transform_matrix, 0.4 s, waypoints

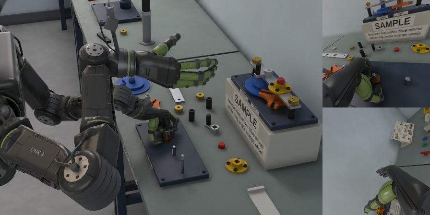R 489 -225 482, 90 44 4, 43 -88 -21, 96, tips 15 -12 123, 21 106 124, 4 106 125, -13 107 122, -28 104 102. L 513 81 15, 23 -33 -92, -86 -51 -4, 26, tips 16 -17 106, 17 -74 107, 6 -43 74, -10 -42 64, -22 -40 59. Base. Camera 143 -1241 1027, 22 81 -54, 96 -26 -1
right matrix: 0.061 0.435 0.899 0.489 -0.208 -0.875 0.437 -0.225 0.976 -0.213 0.037 0.482; gripper: 0.096; thumb: 0.015 -0.012 0.123; index: 0.021 0.106 0.124; middle: 0.004 0.106 0.125; ring: -0.013 0.107 0.122; little: -0.028 0.104 0.102
left matrix: 0.451 -0.862 0.230 0.513 -0.799 -0.505 -0.327 0.081 0.398 -0.036 -0.917 0.015; gripper: 0.026; thumb: 0.016 -0.017 0.106; index: 0.017 -0.074 0.107; middle: 0.006 -0.043 0.074; ring: -0.010 -0.042 0.064; little: -0.022 -0.040 0.059
base: 0.000 0.000 0.000

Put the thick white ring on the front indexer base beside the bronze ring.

right matrix: 0.061 0.435 0.899 0.489 -0.207 -0.875 0.437 -0.225 0.977 -0.212 0.037 0.483
left matrix: 0.456 -0.859 0.231 0.518 -0.795 -0.510 -0.329 0.101 0.401 -0.033 -0.916 0.075; thumb: 0.016 -0.020 0.106; index: 0.017 -0.075 0.108; middle: 0.006 -0.044 0.074; ring: -0.010 -0.040 0.066
